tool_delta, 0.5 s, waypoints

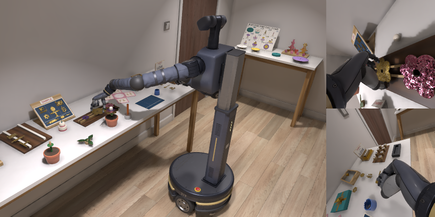R 104 883 2058, -75 49 45, 57 13 81, 0, tips 21 44 81, 17 48 125, 7 44 75, -10 40 66, -22 39 59. L -419 975 1683, -7 89 -45, 100 3 -9, 46, tips 15 -6 124, 15 -89 126, 6 -45 63, -10 -43 56, -22 -42 51. Base. Camera 1005, 2 49 87, 100 -4 0

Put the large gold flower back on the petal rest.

R500500500t500501500i500500500m500500500r500500500l500500500 L501500500500500500505t500504500i500496500m500500500r500501500l501501501
